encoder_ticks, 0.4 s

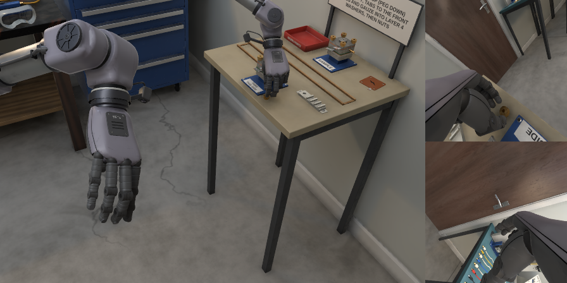R joints -17 26 135 159 94 -157, 339 -368 292, -13 -48 -87, 90 -42 10, 96, tips 15 -12 123, 26 105 124, 5 106 125, -16 106 122, -40 102 103. L joints -15 32 78 75 -51 -79, 296 411 34, 0 0 -100, -64 77 0, 24, tips 15 -27 124, 22 -66 125, 5 -66 125, -11 -40 66, -27 -37 59. Torso joints 734. Base. Camera 700 -662 797, -37 65 -66, 86 52 3
1855,2346,3584,3857,3119,266,96,15,-12,123,26,105,124,5,106,125,-16,106,122,-40,102,103,1882,2415,2938,2903,1467,1146,24,15,-27,124,22,-66,125,5,-66,125,-11,-40,66,-27,-37,59,734,0,0,2048

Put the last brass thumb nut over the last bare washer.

1854,2347,3584,3857,3119,267,96,15,-12,123,26,105,124,5,106,125,-16,106,122,-40,102,103,1901,2392,2888,2905,1471,1103,24,15,-27,124,22,-66,125,5,-65,125,-11,-40,66,-27,-37,59,734,0,0,2048
